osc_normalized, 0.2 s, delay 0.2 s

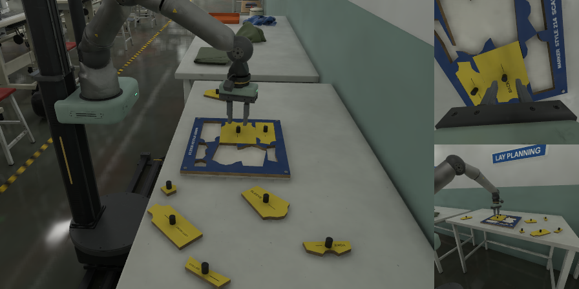R 580 -259 58, 0 0 -100, -97 23 0, 39. Base. Camera 588 -1271 541, -6 87 -49, 100 7 0

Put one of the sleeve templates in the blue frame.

[-0.083, 0.335, 0.004, 0.000, 0.000, 0.000, 0.30, 0.000, 0.000, 0.000]
